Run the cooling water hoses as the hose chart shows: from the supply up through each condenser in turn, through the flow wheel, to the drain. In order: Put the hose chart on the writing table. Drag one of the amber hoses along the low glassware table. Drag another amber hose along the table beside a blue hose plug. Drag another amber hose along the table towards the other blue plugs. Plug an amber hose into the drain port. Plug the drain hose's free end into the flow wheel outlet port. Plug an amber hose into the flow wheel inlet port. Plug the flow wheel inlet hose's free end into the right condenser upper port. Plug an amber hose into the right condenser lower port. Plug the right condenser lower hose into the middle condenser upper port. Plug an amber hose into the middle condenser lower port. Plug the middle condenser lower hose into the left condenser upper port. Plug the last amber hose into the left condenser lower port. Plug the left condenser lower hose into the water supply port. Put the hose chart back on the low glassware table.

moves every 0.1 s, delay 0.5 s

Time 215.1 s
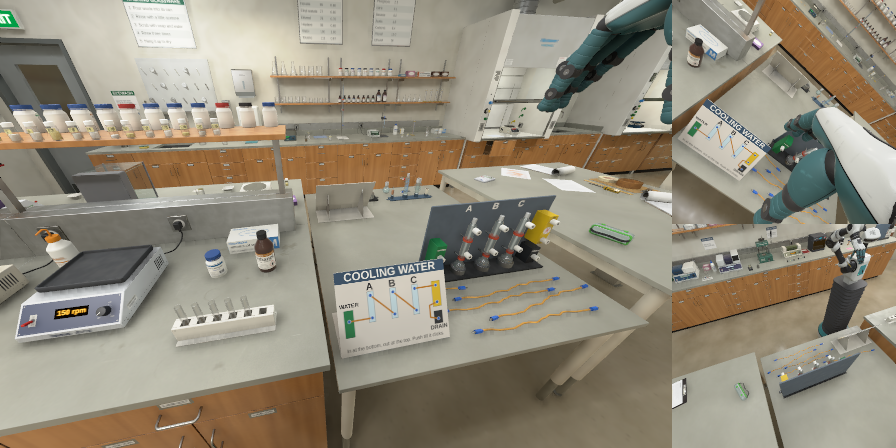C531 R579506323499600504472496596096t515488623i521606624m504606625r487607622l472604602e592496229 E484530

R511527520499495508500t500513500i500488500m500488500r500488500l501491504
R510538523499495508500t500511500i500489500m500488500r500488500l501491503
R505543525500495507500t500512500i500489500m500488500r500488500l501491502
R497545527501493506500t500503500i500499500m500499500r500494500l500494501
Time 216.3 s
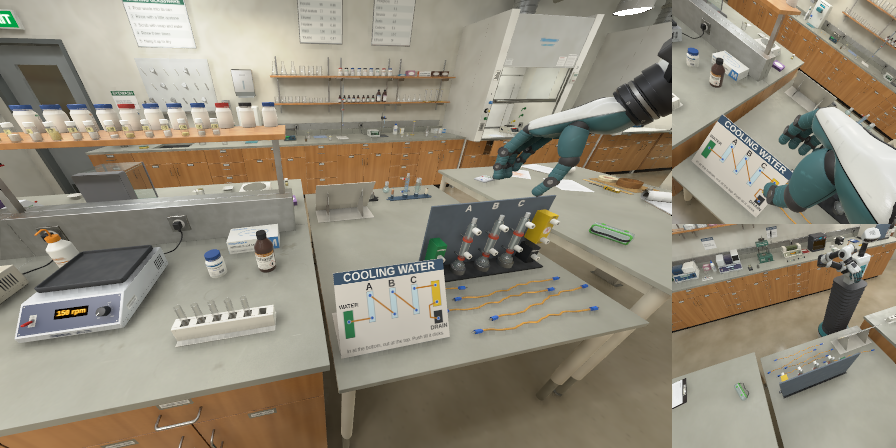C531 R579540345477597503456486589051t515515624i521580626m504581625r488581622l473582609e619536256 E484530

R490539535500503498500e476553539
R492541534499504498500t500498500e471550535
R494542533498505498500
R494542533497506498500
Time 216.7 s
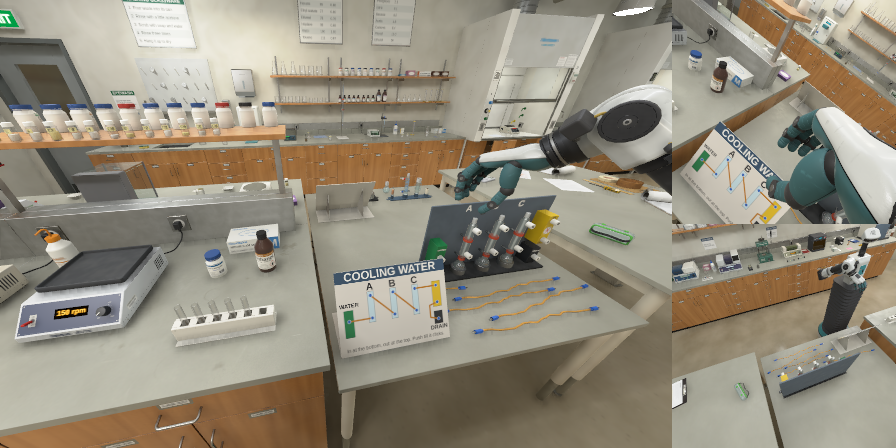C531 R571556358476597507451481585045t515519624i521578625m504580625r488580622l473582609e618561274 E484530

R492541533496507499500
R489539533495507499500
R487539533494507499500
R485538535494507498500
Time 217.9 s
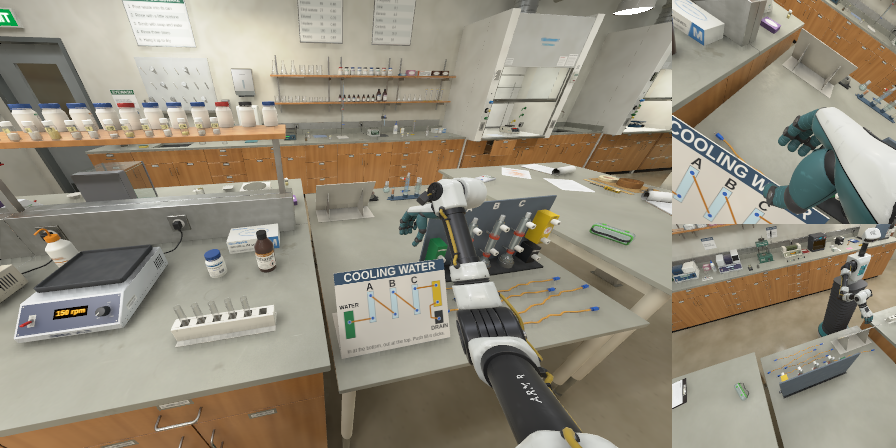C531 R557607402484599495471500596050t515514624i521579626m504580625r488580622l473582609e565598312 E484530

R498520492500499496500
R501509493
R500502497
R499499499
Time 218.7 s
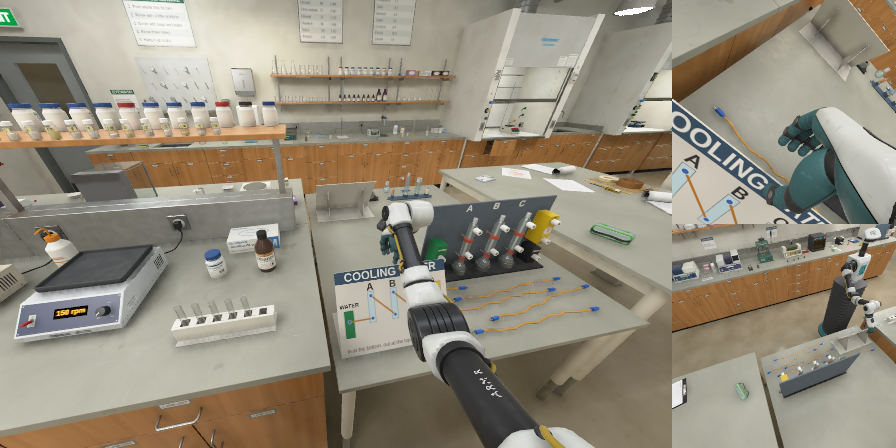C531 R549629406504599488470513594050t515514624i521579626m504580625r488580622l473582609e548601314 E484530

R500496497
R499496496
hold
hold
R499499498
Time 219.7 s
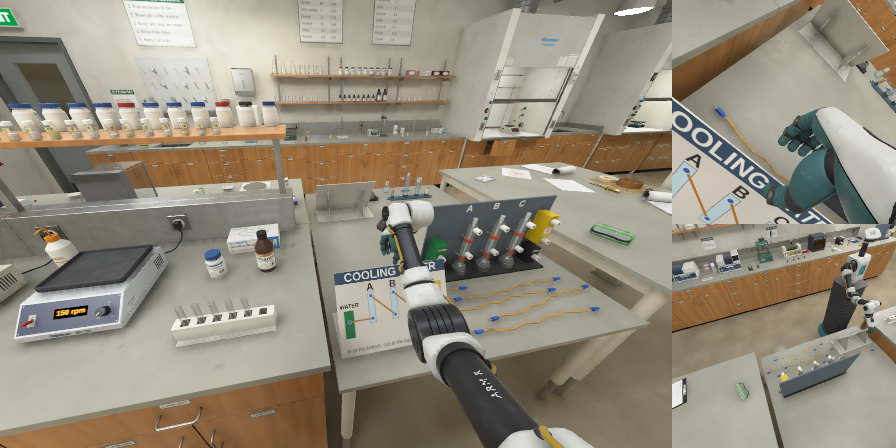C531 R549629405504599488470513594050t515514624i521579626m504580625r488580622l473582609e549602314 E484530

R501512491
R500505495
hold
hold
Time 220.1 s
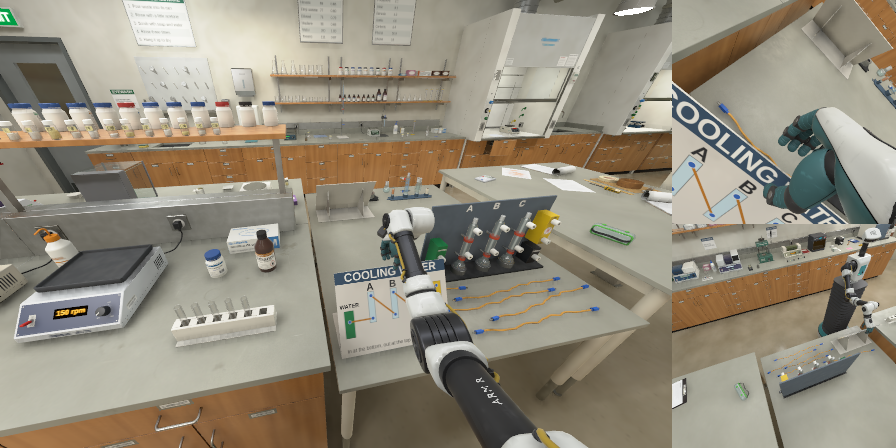C531 R549635401504599488470513594050t515514624i521579626m504580625r488580622l473582609e551609309 E484530

hold
hold
Rt500505500i500495500m500495500r500495500l500495500
hold
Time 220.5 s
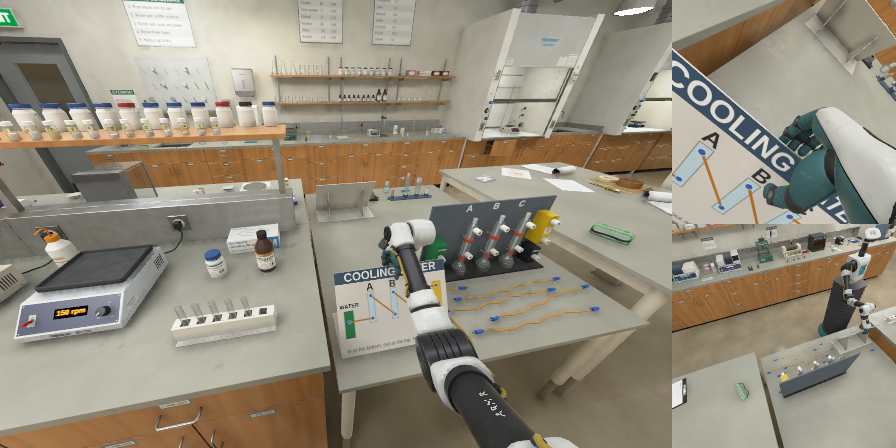C531 R550640399504599488470513594050t515514624i521579626m504580625r488580622l473582609e553612306 E484530

Rt500505500i500494500m500495500r500495500l500495500
Rt500504500i500494500m500495500r500495500l500495500
Rt500504500i500494500m500495500r500495500l500495500
Rt500504500i500494500m500495500r500495500l500495500
Rt500504500i500494500m500495500r500495500l500495500
Rt500504500i500494500m500495500r500495500l500495500
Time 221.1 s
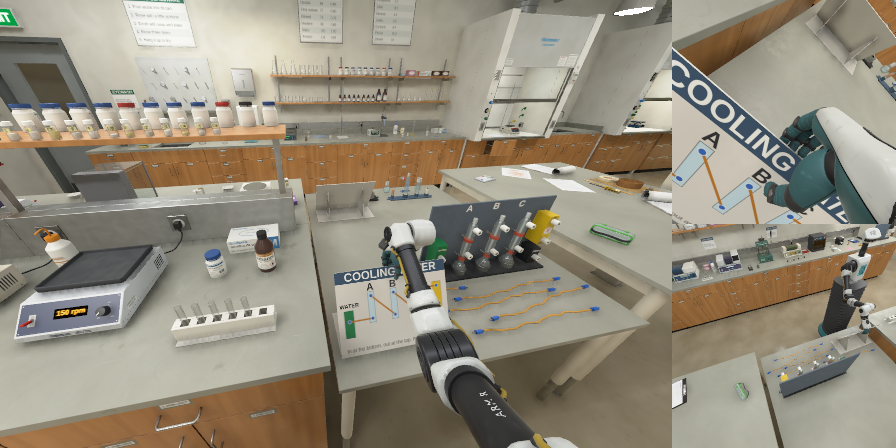C531 R550640399504599488470513594042t515518624i521575626m504575625r488576622l473577609e553612306 E484530

Rt500504500i500494500m500495500r500495500l500495500
Rt500505500i500494500m500495500r500495500l500495500
Rt500505500i500498500m500495500r500495500l500495500
Rt500505500i500499499m500495500r500495500l500495500
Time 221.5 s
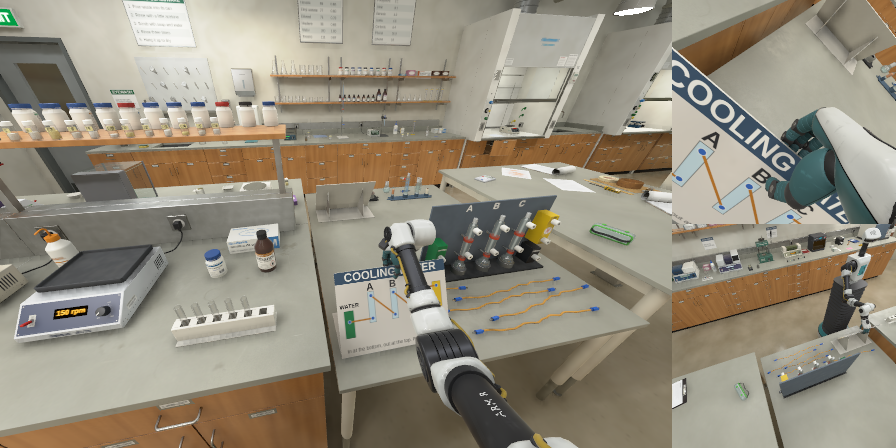C531 R550640399504599488470513594031t515523624i521568626m504570625r488570622l473572609e553612306 E484530

Rt500505500m500495500r500495500l500495500
Rt500505500m500495500r500495500l500495500
Rt500505500m500495500r500494500l500497500
Rt499505500i500501500m500494500r500494500l500501500
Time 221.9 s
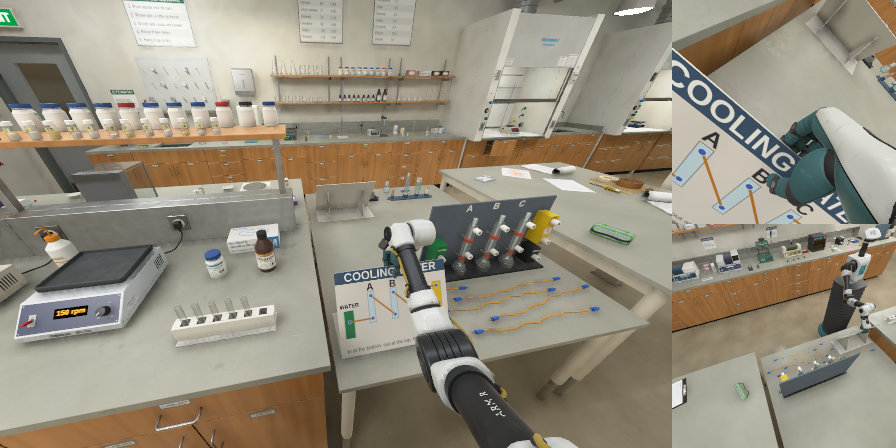C531 R550640399504599488470513594020t515527624i521562626m504563625r488564622l473565609e553612306 E484530

Rt499505500m500499500r500494500
Rt500505500
Rt500505500r500499499
Rt500502499m500499499r500500499
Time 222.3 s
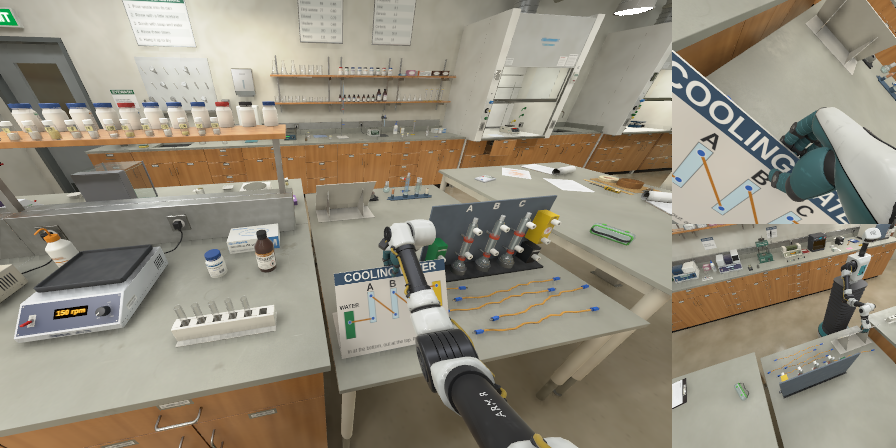C531 R550640399504599488470513594011t516533625i521562625m504558626r488558622l472560609e553612306 E484530

Rt501513495i500494498m500495498l500499500
Rt503525488i499487496m500491496r501497498
Rt504531483i499483494m501489495r501495498l500498500
Ri499487495r501493497
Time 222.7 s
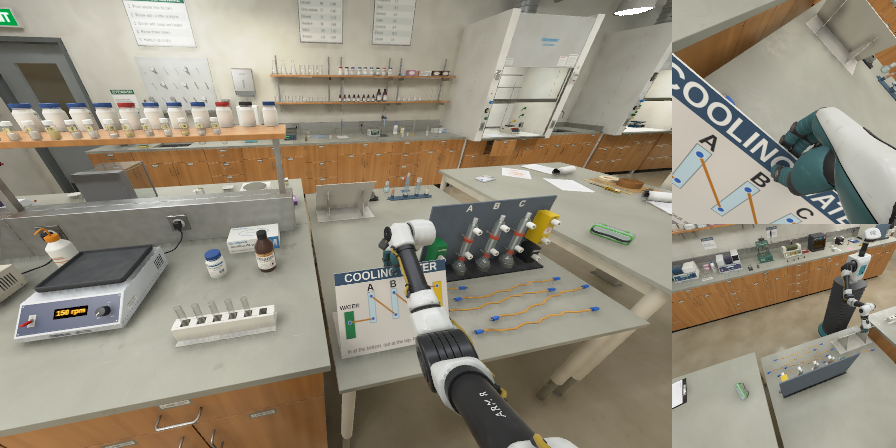C531 R550640399504599488470513594006t515539625i521563625m504556626r487553623l472561609e553612306 E484530

R499496496t504527485m501488494l500498500
R500494492501500500500
R502492487503500501500r501493497l500498500
R503490482504501501500t503526486
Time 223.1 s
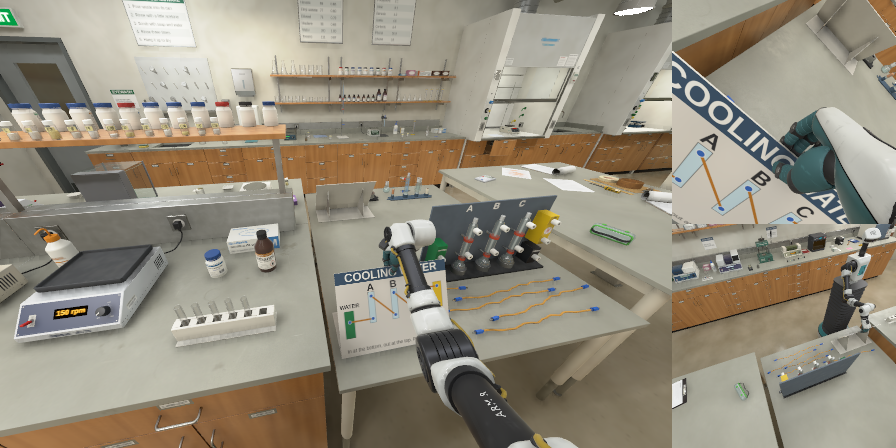C531 R550640399504599487470513594000t515544623i521558624m504555625r487555622l472561609e553612306 E484530

R505488477505501501500
R505486472506500502500i500487495l500498499
R506482468506500502500
R506476468506500502500
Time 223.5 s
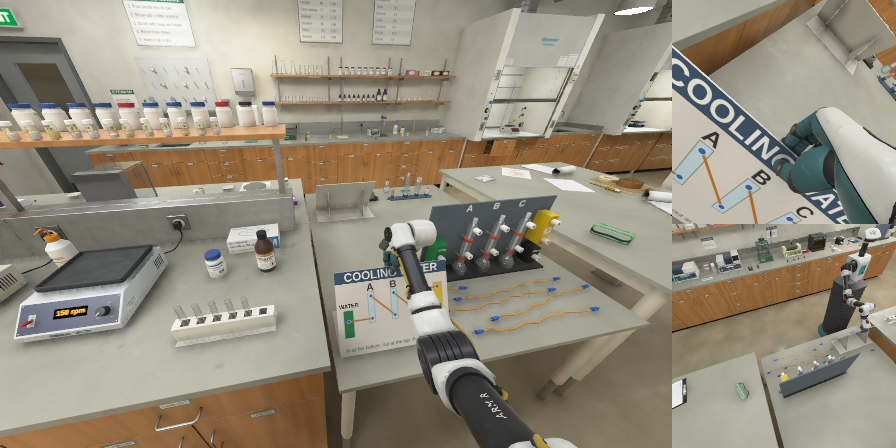C531 R550640397504599488469512594000t515545623i520558624m504555625r487554622l472559609e555614304 E484530

R504467473506500502500
R502458483505500502500t502527486i500485494r500499500
R500452491504500502500
R499451496504500502500
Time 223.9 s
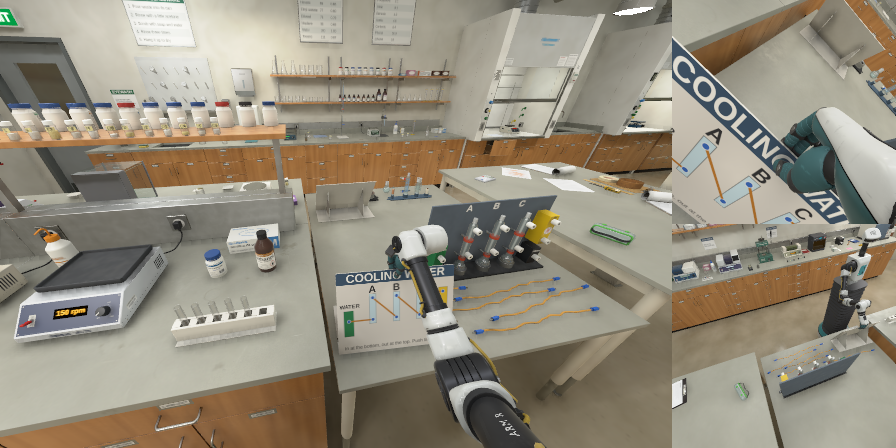C531 R553634386501600497469503595000t516544623i520558624m504554625r488552621l472556608e566621294 E484530

R499452497503500501500
R500453497503500501500
R500454497503500501500
R500457497503500501500
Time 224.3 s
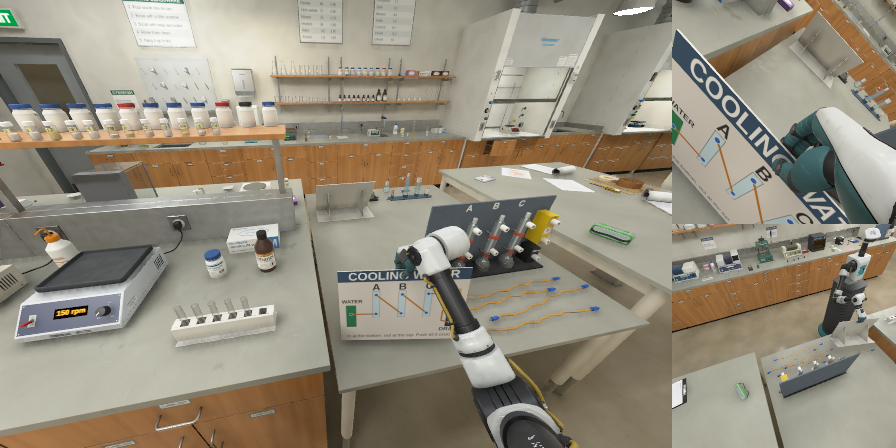C531 R554622379499600504470495595000t517544623i521558624m504553625r488550620l472556608e577618290 E484530

R500462497503500501500
R499468497t500526486i498485493m501489495
R499474497502500500500
R498479498
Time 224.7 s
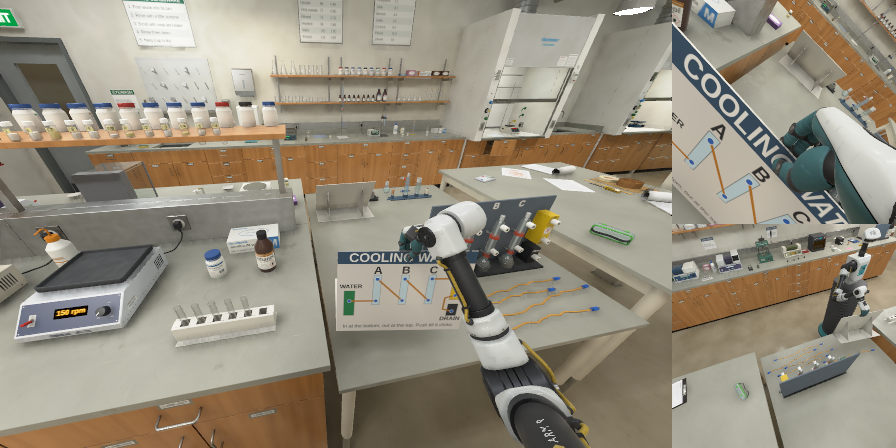C531 R554603378497600509470490595000t517544623i522558624m504553625r488551621l472556608e580611296 E484530

R499485498501500500500
hold
hold
hold
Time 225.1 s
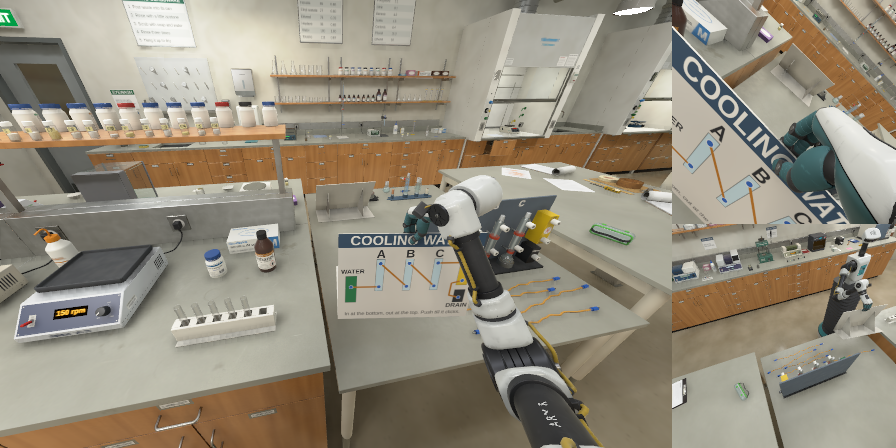C531 R554589377496599513470487594000t516544623i521558624m504553625r488551621l472556608e579605301 E484530

hold
R498497499
R497497499t499526487i501484493m501489494r500501500
R497497499501500500500
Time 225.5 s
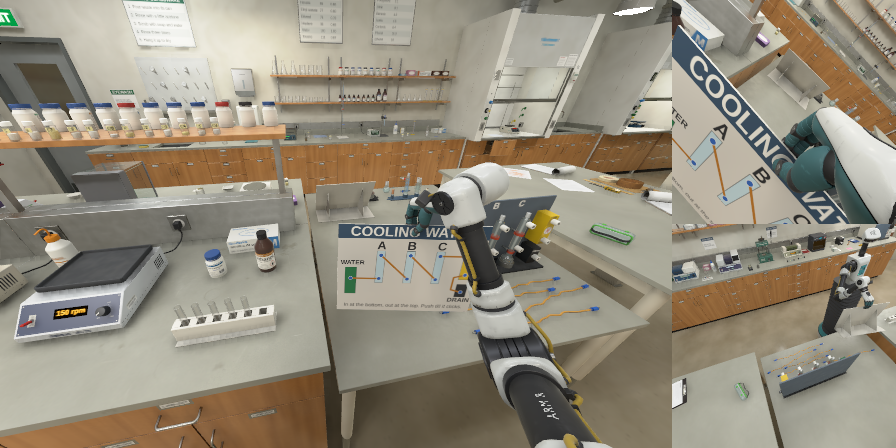C531 R554585377496599514470486594000t516544623i520558624m504553625r488550621l472556608e579604302 E484530

hold
Rt499526486r501497499
Ri498486494r501495498
hold
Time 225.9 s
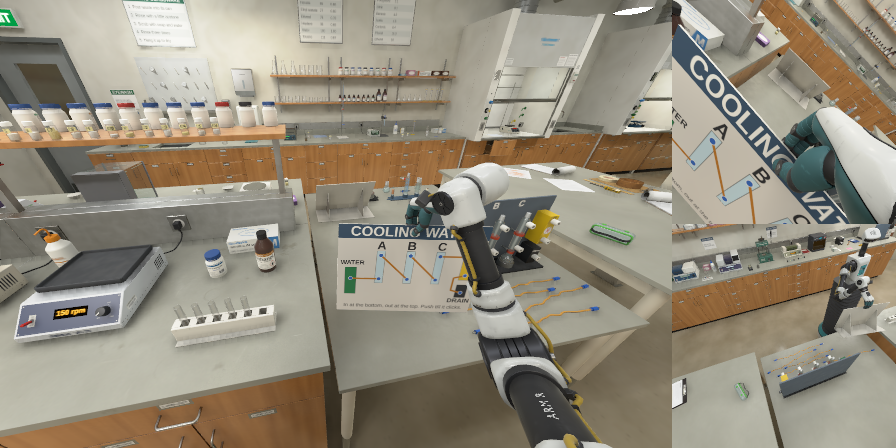C531 R554585377496599514470486594000t516544623i520558624m504553625r488550621l472556608e578604303 E484530

hold
hold
hold
hold
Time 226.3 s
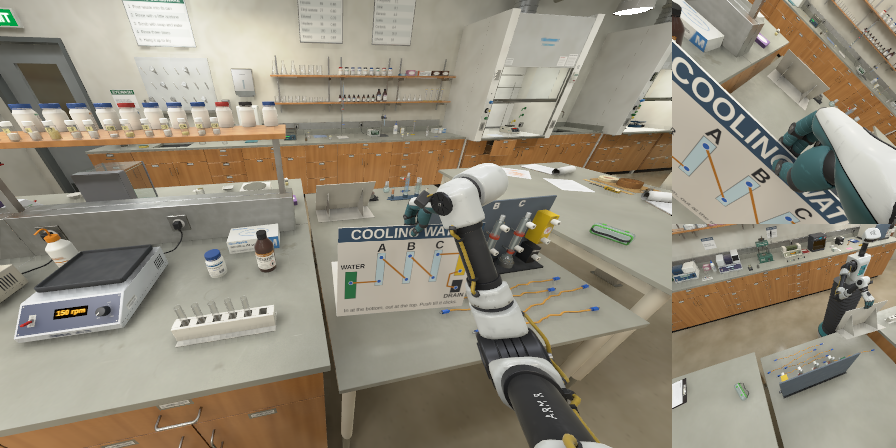C531 R554585377496599514470485594000t516544623i522558624m505554626r488552621l472556608e578604303 E484530

hold
B500497500
B499493500
Rt498525487i499484493m500488493 B499489499
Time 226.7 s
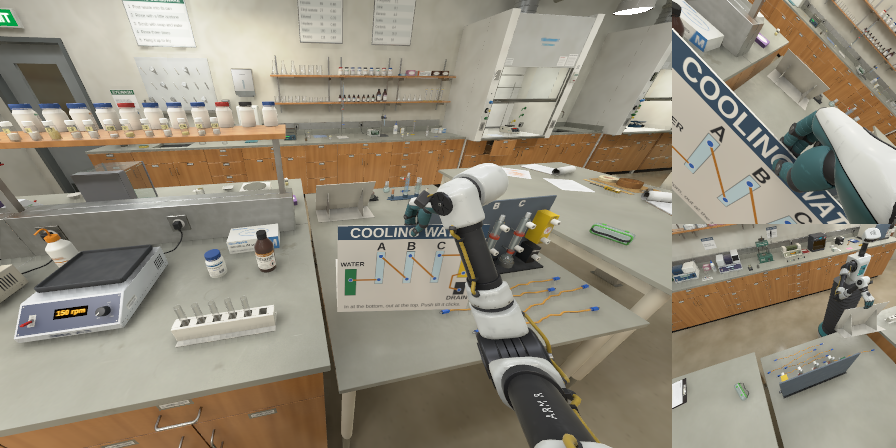C531 R554585377496599514470485594000t516544623i521558624m505554625r488551621l472556608e578604303 E484530

B499486499
B498483499
B497479499
B497476499
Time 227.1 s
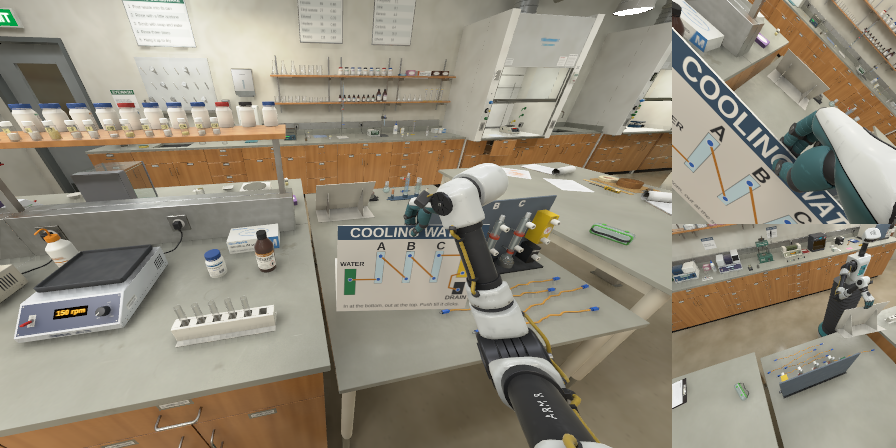C531 R554585377496599514470485594000t516544623i521558624m505554625r488551621l472556608e580604303 E484530

B498473499
B497470499
B497467499
B496464498
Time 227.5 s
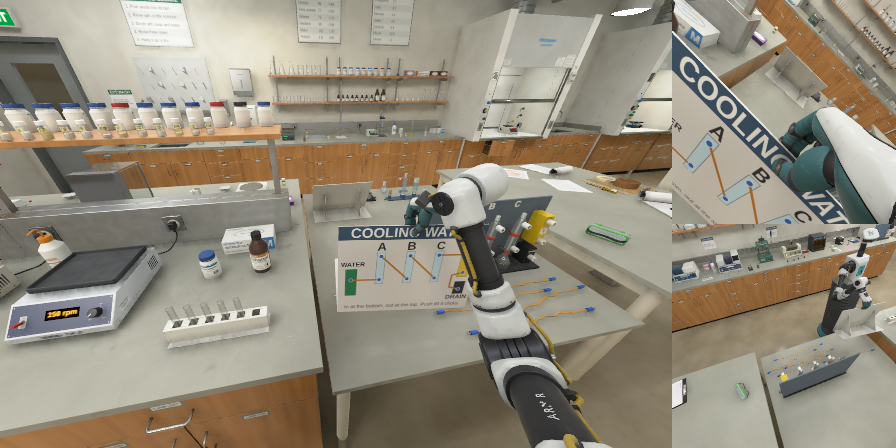C531 R554585377496599514470485594000t516544623i522558624m506553625r488551621l472556608e581604302 E484530

B496462498
R500497498 B496459498
B496457498
B495456498
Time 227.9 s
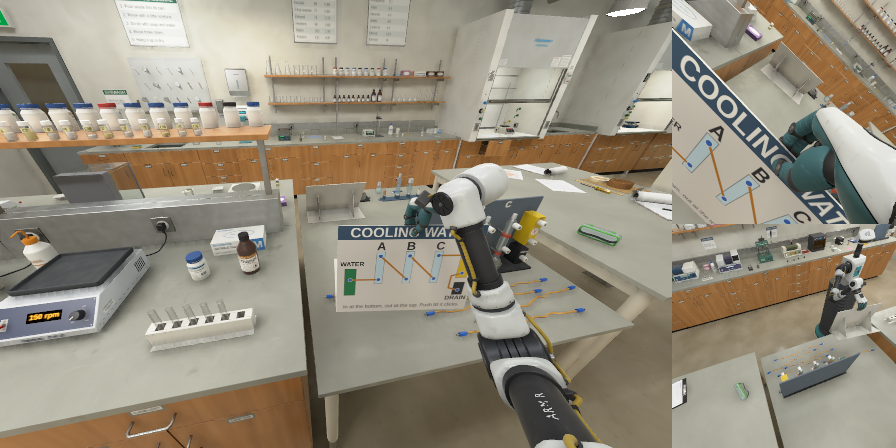C531 R554585377496599514470485594000t516544623i522558624m506553625r488551621l472556608e581604303 E484530

B495454498
B495453498
B495451498
B495450498
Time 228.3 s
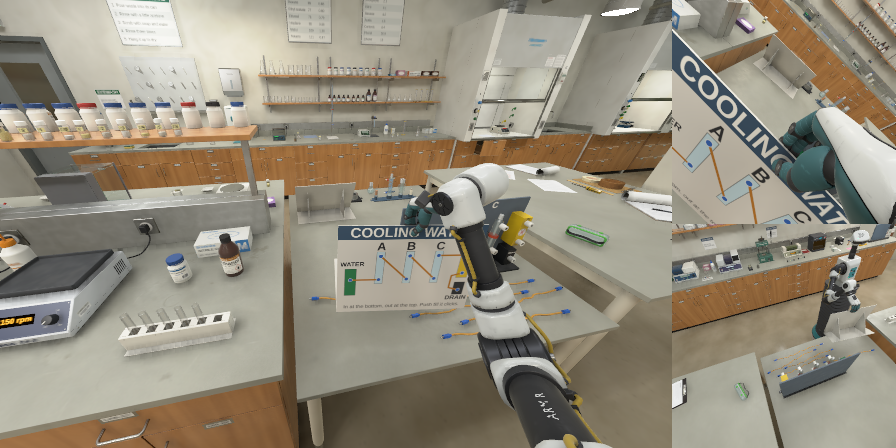C531 R554585377496599514470485594000t516544623i522558624m506553625r488551621l472556608e582604303 E484530

Rt497524487r501496498 B495450498
B495450497
B495449497
B495449498
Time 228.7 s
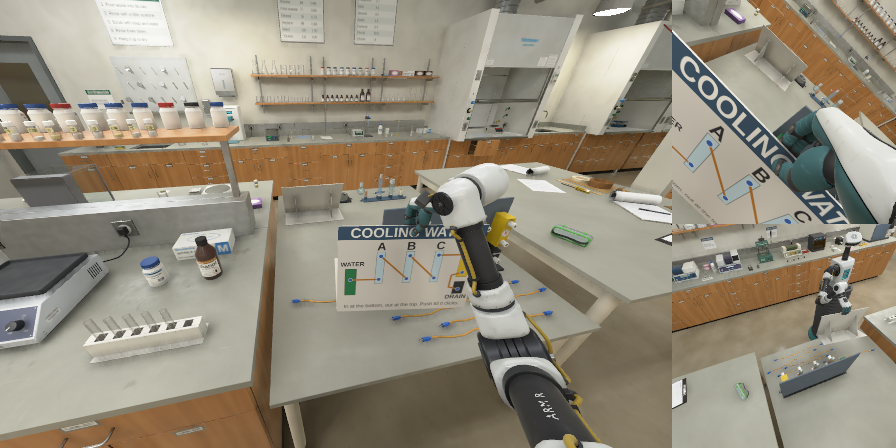C531 R554585377496599514470485594000t516544623i522558624m506553625r488551621l472556608e582604303 E484530

B495449498
B495451498
B494451498
B495453498
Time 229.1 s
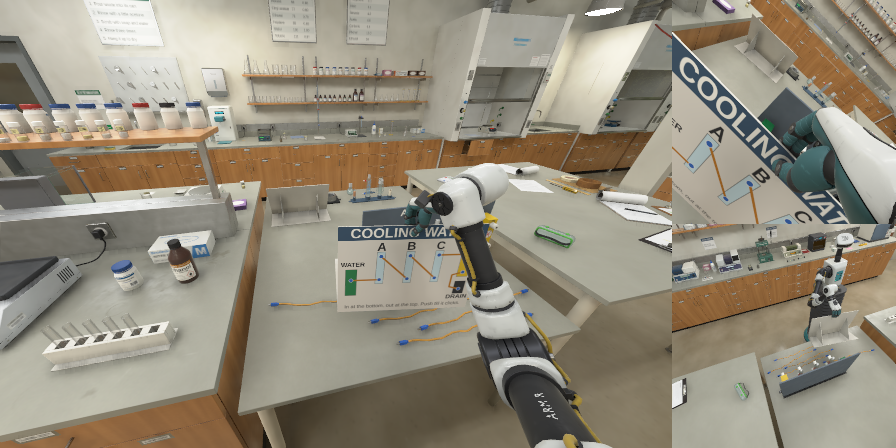C531 R554585377496599514470485594000t516543623i522557624m506553625r489550621l472556608e581604303 E484530

B495453498
B495455498
B496458498
B496460498
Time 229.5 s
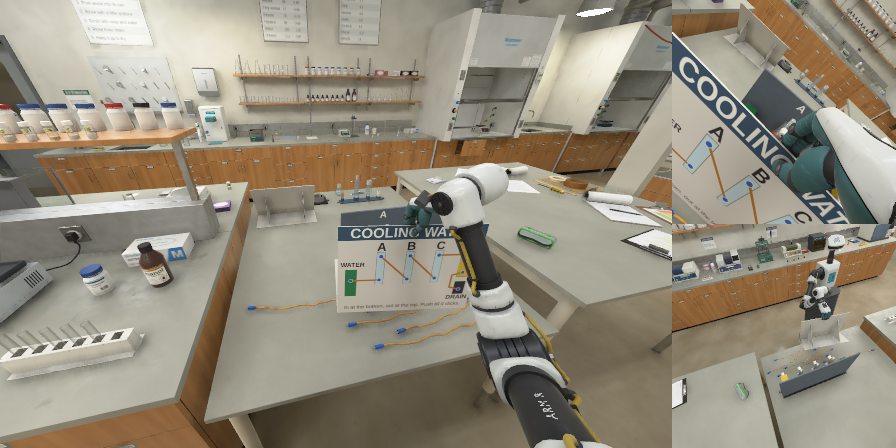C531 R554585377496599514470485594000t516543623i522557624m506553625r489550621l472556608e581604303 E484530

B496461498
B496463498
B497467498
B497470499
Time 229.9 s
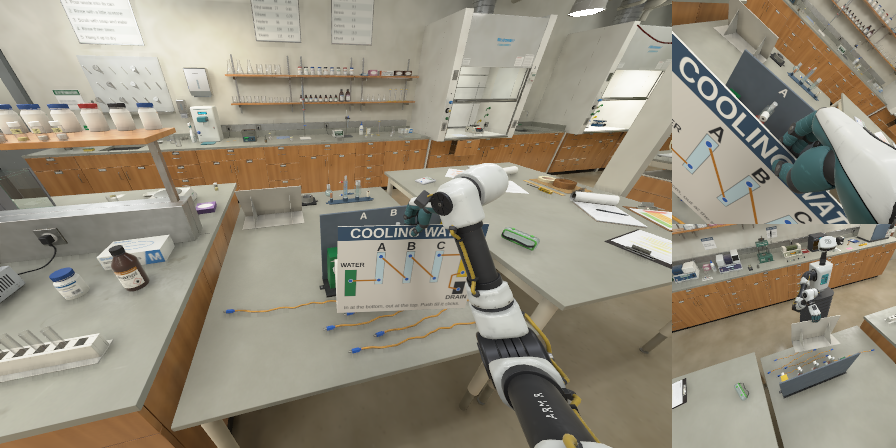C531 R554585377495599514470485594000t516543623i522557624m506553625r489550621l472556608e580604303 E484530

B497473499
B497475499
B498479499
Rt497524488r500496498 B498482499
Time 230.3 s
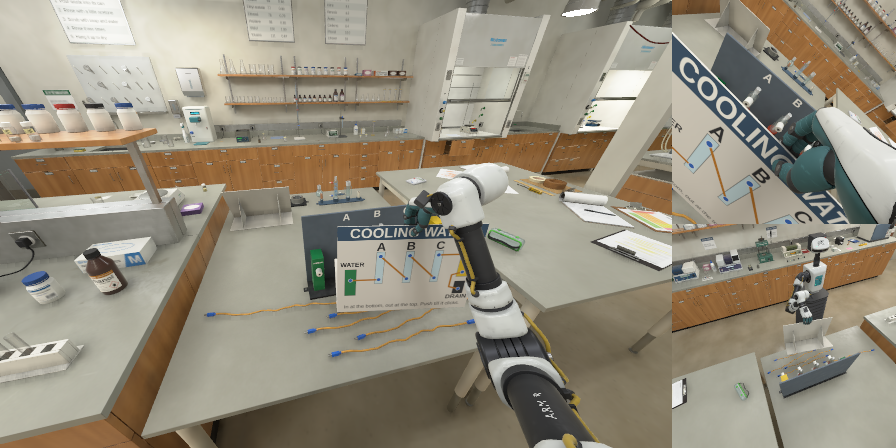C531 R554585377496599514470485594000t516543623i522557624m506553625r489550621l472556608e580604303 E484530

B499485499
B499488500
B499493500
B500496500
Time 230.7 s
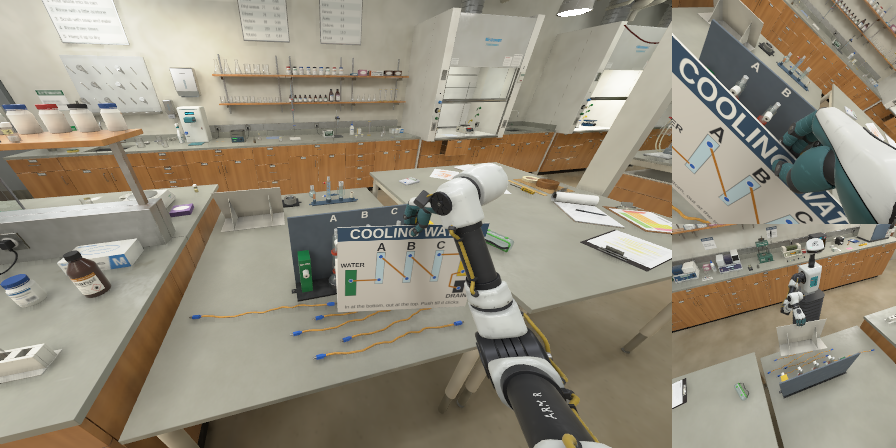C531 R553585377496599514470485594000t516543623i522557624m506553625r489550621l472556608e578604303 E484530

hold
B500497500
B499494500
B499489499
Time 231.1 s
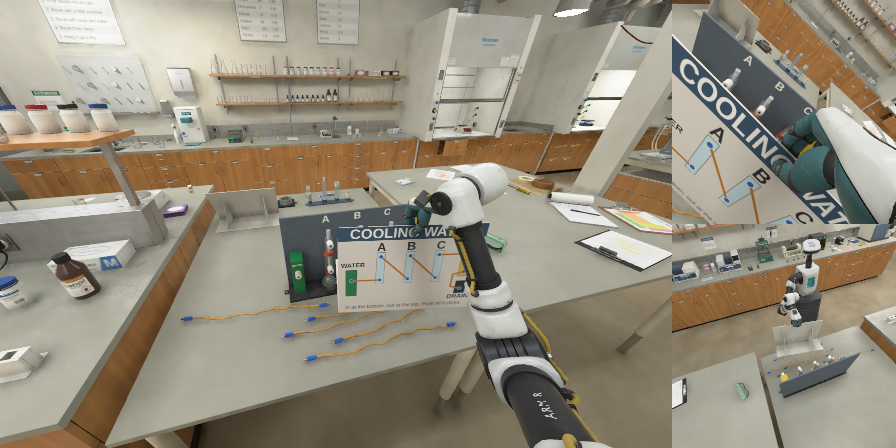C531 R553585377496599514470485594000t516543623i522557624m506553625r488550620l472556608e578604303 E484530

B499485499
B499482499
B499479499
B499476499
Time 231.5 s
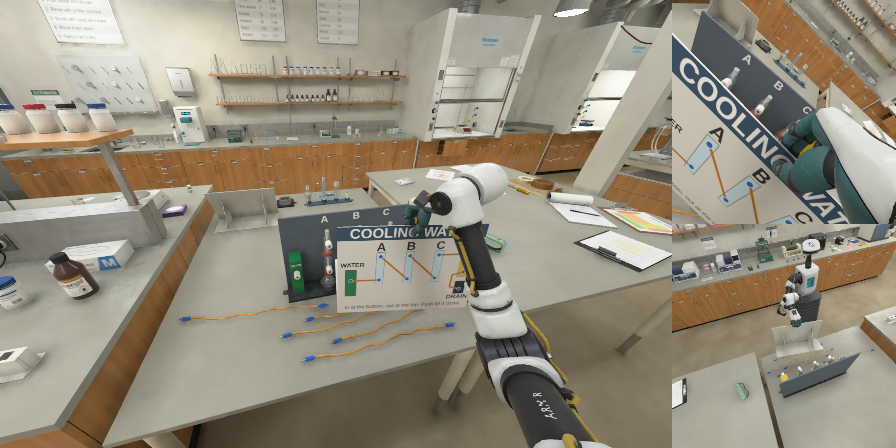C531 R554585377496599514470485594000t516543623i522557624m506553625r488550620l472556608e580604303 E484530

B499472500
B498469499
B498467499
B498463499
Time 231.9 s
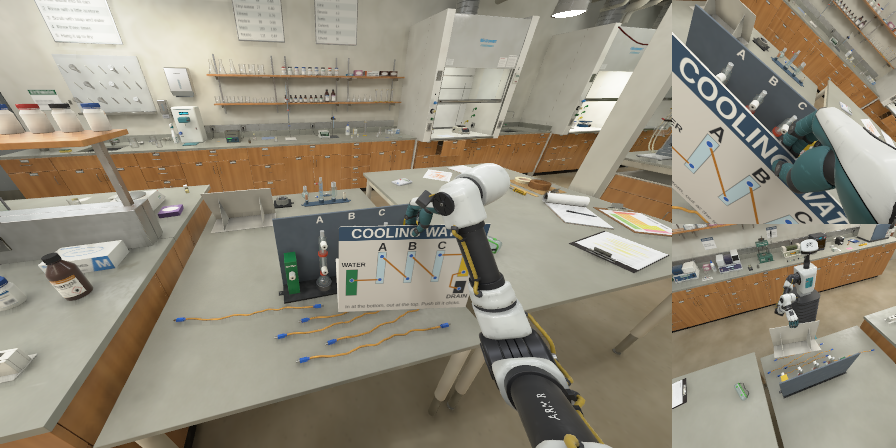C531 R555585378496599514470485594000t516543623i522557624m506553625r488550620l472556608e580604303 E484530

B498461499
B497459498
Rt498524488r501495497 B497457498
B498454498
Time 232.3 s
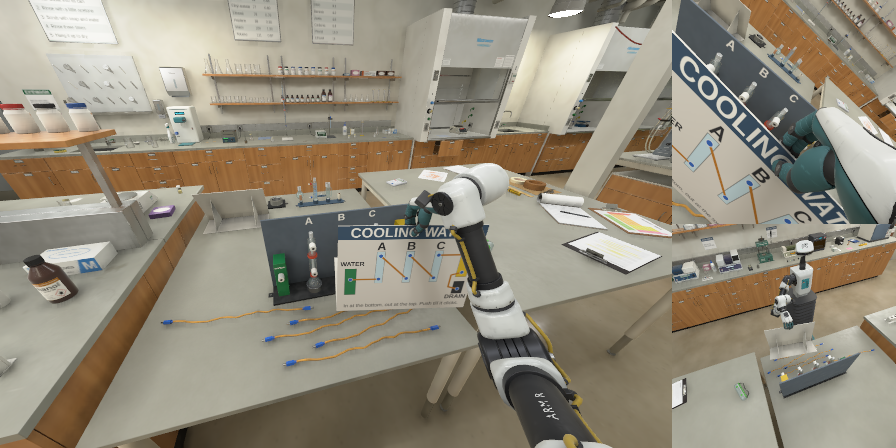C531 R554585377496599514470485594000t516543623i522557624m506553625r488550620l472556608e580604302 E484530

B498453499
B497451499
Ri498484492r500497498 B497450498
B497450498
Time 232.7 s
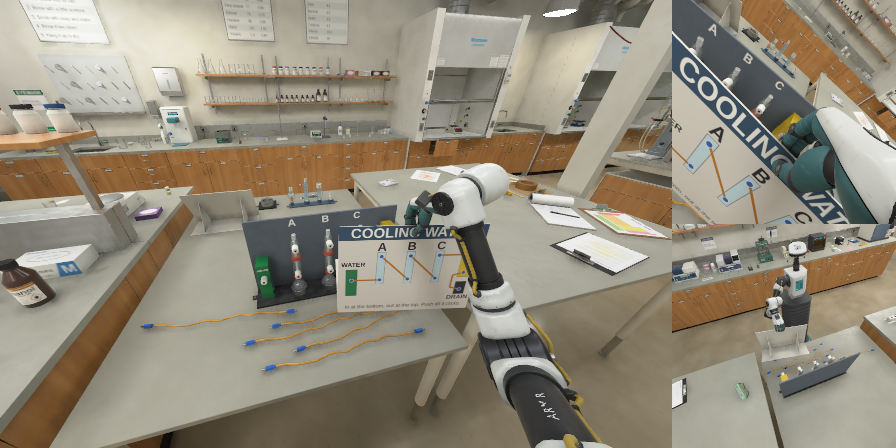C531 R554585377496599514470485594000t516543623i522557624m506553625r488550620l472556608e581604303 E484530

B497450498
B497448498
B497448498
B497448498
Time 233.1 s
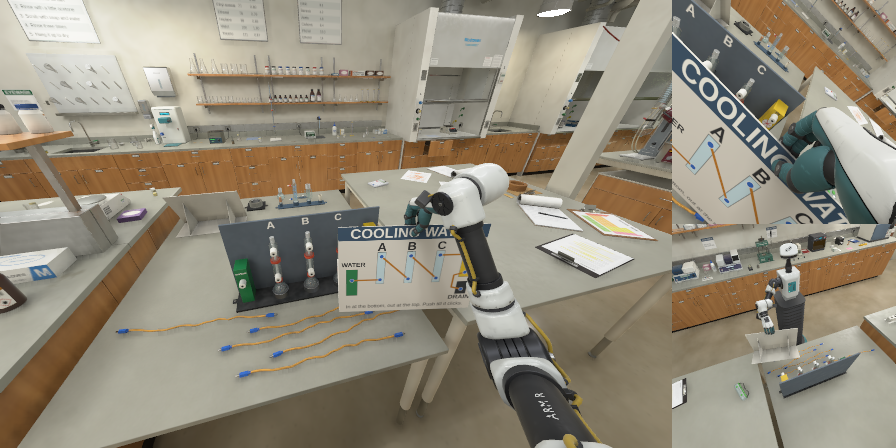C531 R554585377496599514470485594000t517543623i523557624m506553625r488550620l472556608e579604302 E484530

B497450498
B498449499
B498451499
B497451498
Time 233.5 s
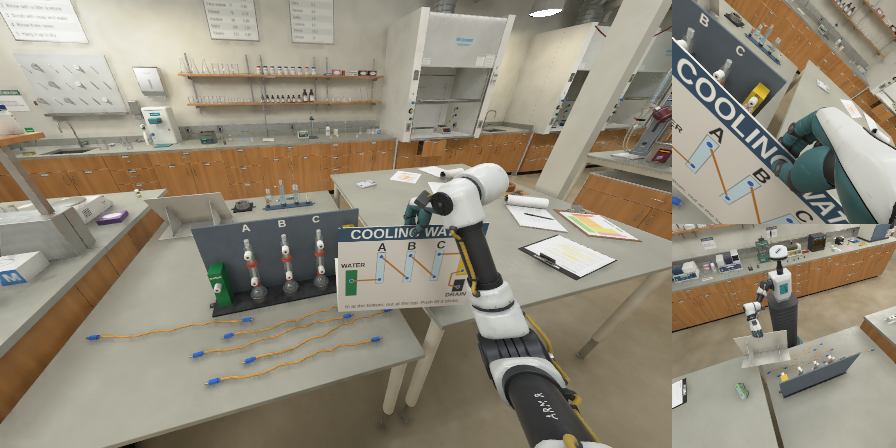C531 R554585377496599514470485594000t517543623i523557624m506553625r488550620l472556608e579604303 E484530

B497454498
B498455498
B498456499
B497459499
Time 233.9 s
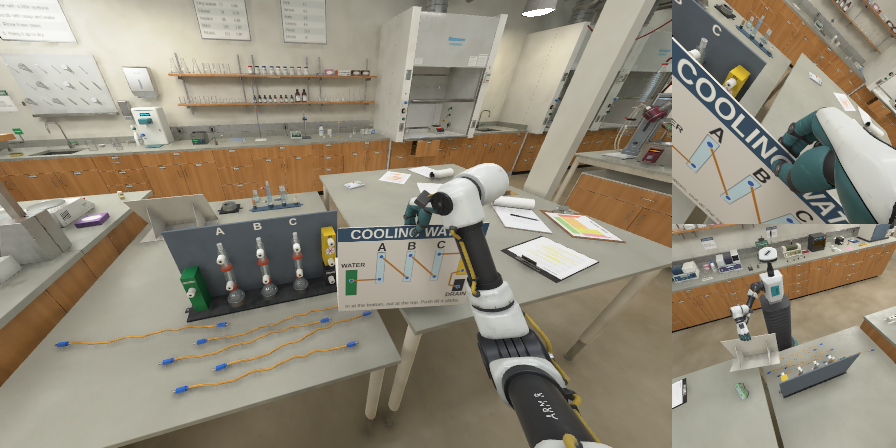C531 R554585377496599514470485594000t517543623i523557624m506553625r488550620l472556608e581604303 E484530

B497461499
B498464498
B499466498
B499469499
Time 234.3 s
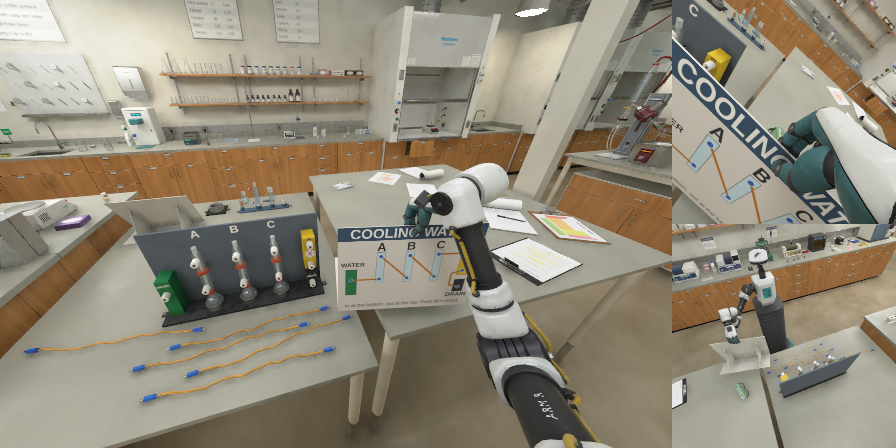C531 R554585377496599514470485594000t517543623i523557624m506553625r488550620l472556608e580604303 E484530

B498472500
B498476499
B499479499
B499482499
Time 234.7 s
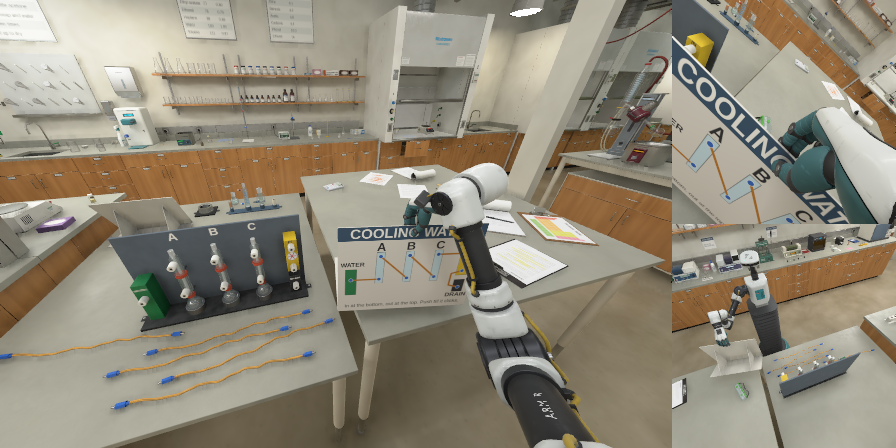C531 R554585377496599514470485594000t517543623i523557624m506553625r488550620l472556608e579604303 E484530

B499486500
B500489500
B500493500
hold
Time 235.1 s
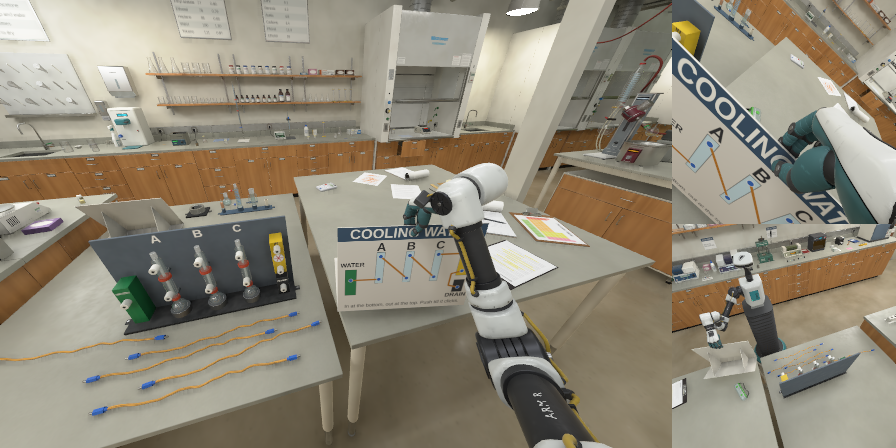C531 R553585377496599514470485594000t517543623i523557624m506553625r488550620l472556608e579604303 E484530

hold
hold
hold
hold
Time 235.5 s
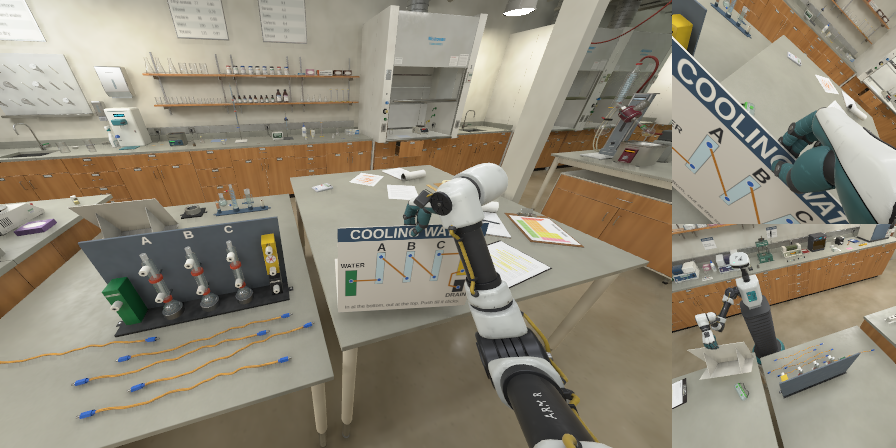C531 R553585377496599514470485594000t517543623i523557624m506553625r488550620l472556608e578604303 E484530

R505498500
R510497501500499500500
R515497502
R518497503501498500500
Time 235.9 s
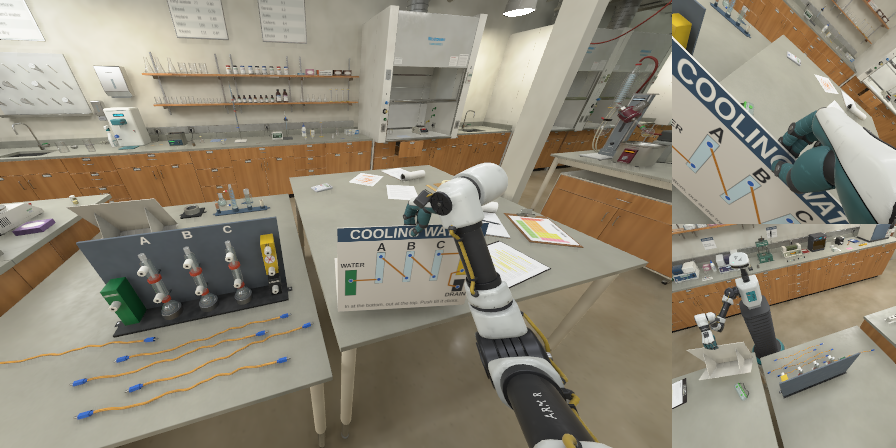C531 R554585377496599514470485594000t517543623i523557624m506553625r488550620l472556608e578604303 E484530

R522498504501498500500
R527498506501498500500
R531499507500497500500
R532500507499497500500
